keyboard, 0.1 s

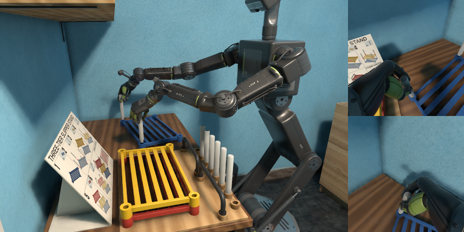R -346 416 1486, -39 91 -16, -45 -4 89, 15, tips 15 29 124, 22 57 126, 4 60 126, -13 52 121, -27 54 109. L -179 417 1146, -10 91 40, 98 3 17, 14, tips 15 -29 124, 21 -57 125, 3 -60 126, -12 -52 122, -28 -54 109. Base. Camera 591, -1 34 94, 100 2 0

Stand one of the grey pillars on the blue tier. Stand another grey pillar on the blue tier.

R> x15 L> f2 x14
